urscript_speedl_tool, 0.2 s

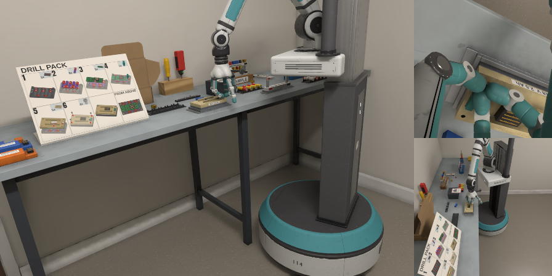R 50 322 1411, 0 100 0, -99 0 -12, 3, tips 0 -9 133, 94 -30 143, 7 8 132, -7 7 133, -94 -30 143. Base. Camera 1183, -3 34 94, 100 8 0

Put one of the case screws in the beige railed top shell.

speedl(in_tool([-0.003, -0.001, -0.005, 0.00, 0.00, 0.00]), a=5)
rq_move(248)
set_thumb([0.000, -0.016, 0.009])
set_index([0.000, 0.000, 0.000])
set_middle([0.015, 0.015, 0.011])
set_ring([-0.008, 0.012, 0.007])
set_little([0.000, 0.000, 0.000])
set_base([0.000, 0.000, 0.00])
